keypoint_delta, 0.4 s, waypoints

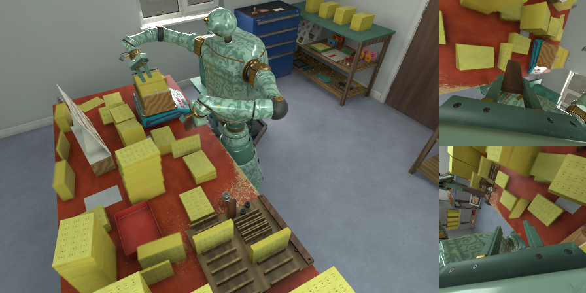R -439 719 1356, 41 73 -55, -79 58 18, 46. L -159 763 1009, -35 77 53, -27 -63 73, 39. Base. Camera 1156, -3 68 73, 100 4 0

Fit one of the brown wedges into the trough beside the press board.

R541500460528426479533433433 L472517512488428533490438583 B500500500
